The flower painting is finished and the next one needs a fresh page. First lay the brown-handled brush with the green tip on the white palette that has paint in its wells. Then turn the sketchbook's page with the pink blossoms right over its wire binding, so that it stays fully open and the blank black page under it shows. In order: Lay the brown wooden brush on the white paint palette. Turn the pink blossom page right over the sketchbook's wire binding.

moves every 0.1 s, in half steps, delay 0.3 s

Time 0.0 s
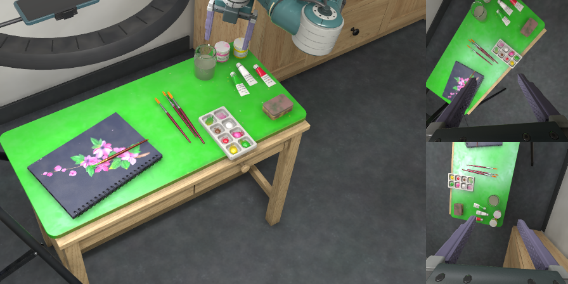C552 R500733591498599485440510579080e536689641 L517742515493599512597510478080e555686464

hold
R500502500 L500502500
R500510500e500510500 L500510500e500510500
R500522500e500522500 L500522500e500522500
R500534500e500534500 L500534500e500536500
R500542500e500542500 L500542500e500542500
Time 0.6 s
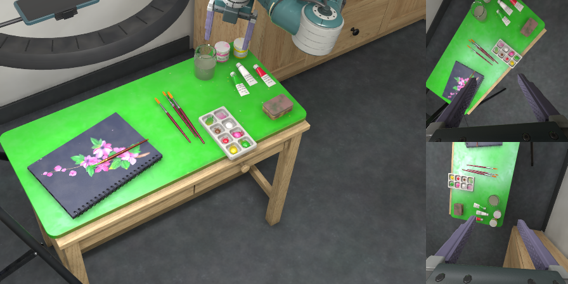C552 R500734591498599485440510579080e536689641 L516743515493599512597510478080e555686464

R500550500e500548500 L500550500e500546500
R500554500e501550502 L500556500e500544500
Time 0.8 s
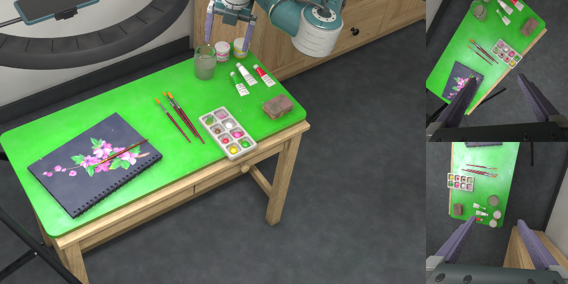C552 R500737591498599485440510579080e536693641 L517745515493599512597510478080e555689464

R500552500e501548502 L500552500e500542500
R500544500e500542500 L500542500e500540500
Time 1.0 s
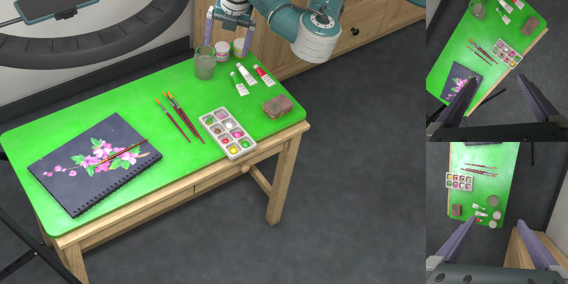C552 R500741591498599485440510579080e536697641 L516750515493599512597510478080e555694464

R500538500e500538500 L500536500e500538500
R500536500e500538500 L500536500e500538500
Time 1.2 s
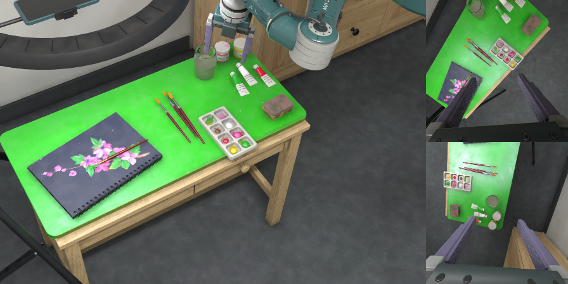C552 R500747591498599485440511579080e536702641 L516756515493599512597510478080e555699464

R500538500e500538500 L500538500e500538500
R500538500e500538500 L500538500e500538500
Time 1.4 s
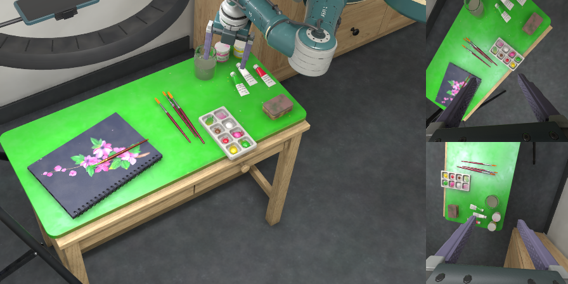C552 R500751591498599485440510579080e536706641 L516760515493599512597510478080e555702464

R500536500e500536500 L500536500e500538500
R500536500e500536500 L500536500e500538500
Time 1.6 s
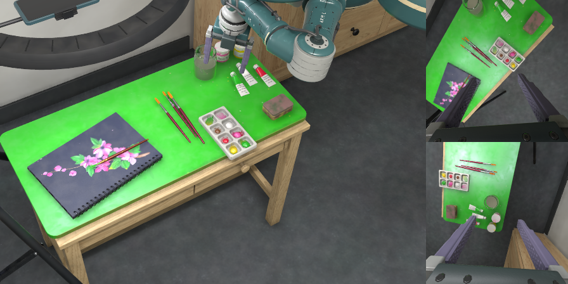C552 R500755591498599485440510579080e536710641 L516764515493599512597510478080e555706464

R500538500e500538500 L500538500e500538500
R500538500e500540500 L500540500e500538500
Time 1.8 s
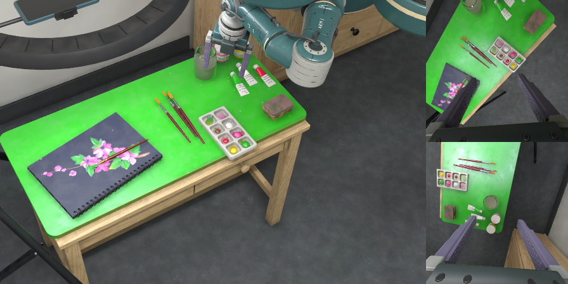C552 R500759591498599485440510579080e536714641 L516768515493599512597510478080e555710464

R500538500e500538500 L500540500e500538500
R500538500e500538500 L500538500e500536500
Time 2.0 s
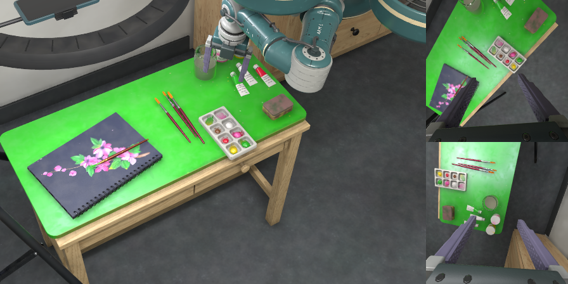C552 R500762591498599485440510579080e536718641 L516771515493599512597510478080e555714464

R500534500e500534500 L500532500e500536500
R500536500e500536500 L500534500e500536500
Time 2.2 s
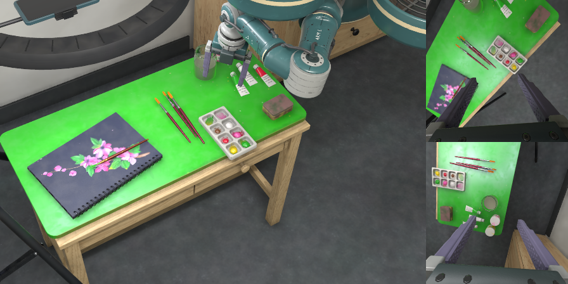C552 R500766591498599485440510579080e536722641 L516775515493599512597510478080e555718464

R500536500e500536500 L500536500e500536500
R500536500e500536500 L500536500e500536500
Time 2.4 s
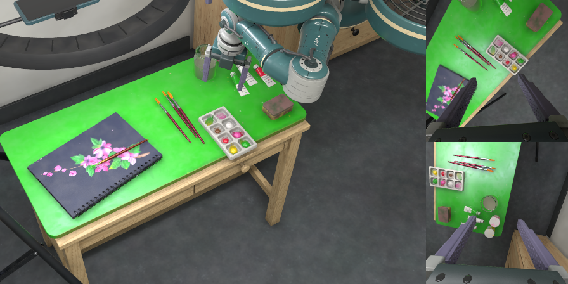C552 R500770591498599485440510579080e536725641 L516779515493599512597510478080e555721464

R500534500e500534500 L502534499e501536502
R500540500e500540500 L500540500e500540500
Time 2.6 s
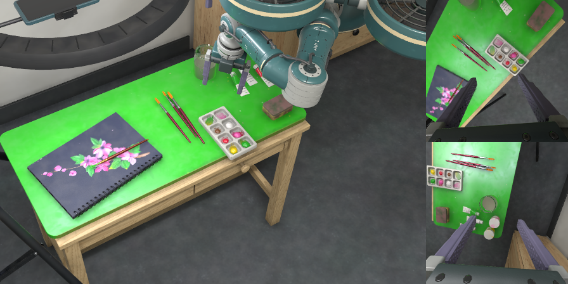C552 R500774591498599485440510579080e536729641 L516783515493599512597510478080e555725464

R500542500e500544500 L500544500e500542500
R500540500e500542500 L500540500e500542500
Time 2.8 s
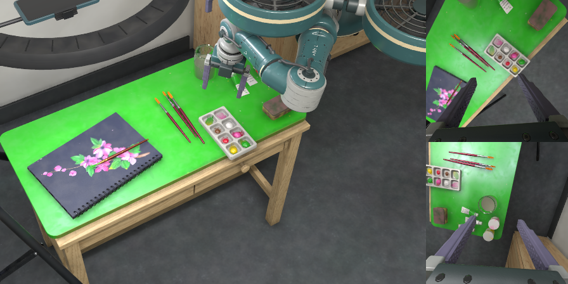C552 R500777591498599485440510579080e536733641 L516786515493599512597510478080e555729464

R500532500e500536500 L500532500e500540500
R500524500e500528500 L500522500e500536500
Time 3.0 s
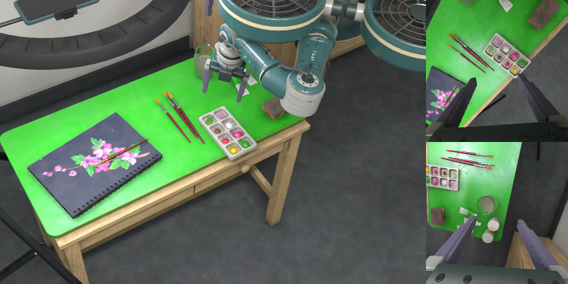C552 R500782591498599485440510579080e536737641 L517790515493599512597510477080e555733464

Re499514498
Re500504500 L500502500e500506500
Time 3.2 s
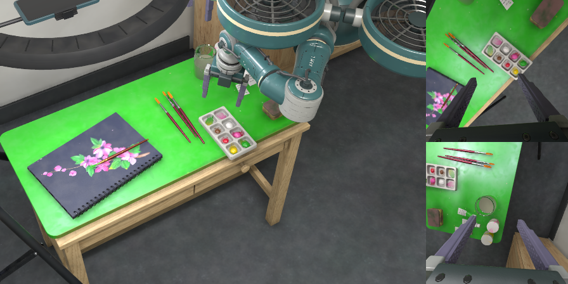C552 R500785591498599485440510579080e536741641 L517794515493599512597510478080e555737464

hold
hold
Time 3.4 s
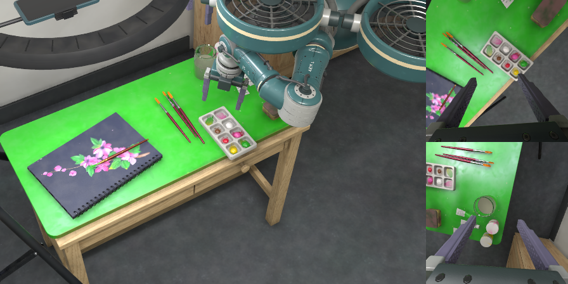C552 R500788591498599485440510579080e536743641 L517796515493599512597510478080e555740464

hold
L476508493490538510460
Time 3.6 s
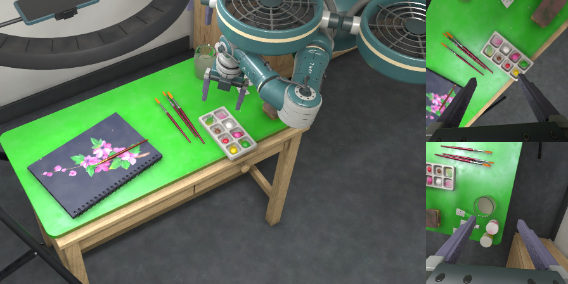C552 R500787591498599485440510579080e536743641 L517796515493599512597510478080e555740464

L452514488481576520460
L437516485474598524460
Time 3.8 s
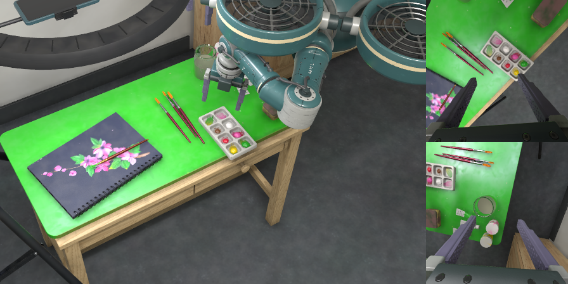C552 R500787591498599485440510579080e536743641 L517796515493599512597510478080e555740464

L436514483471598521500
L437514482467596519460
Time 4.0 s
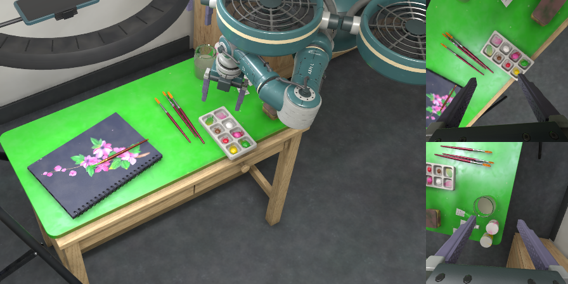C552 R500788591498599485440510579080e536743641 L514797514490599509591513462080e552742464

L438516484464596518465
L438516484460596515500
